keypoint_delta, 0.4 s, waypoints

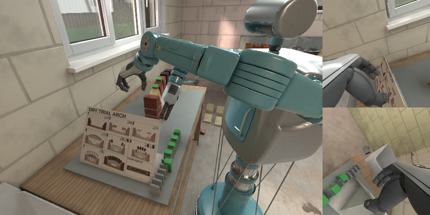R 17 391 617, -25 96 16, -33 7 -94, 44, tips 15 17 125, 21 76 125, 4 76 125. L -109 251 592, 5 92 39, 99 1 -14, 50, tips 15 -15 124, 21 -79 125, 4 -79 125. Base. Camera 709, -1 50 86, 100 2 0

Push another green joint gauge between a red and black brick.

R507580444497502495494496486t500500500i500500500m500500500 L500500500t500500500i500500500m500501500 B500500500
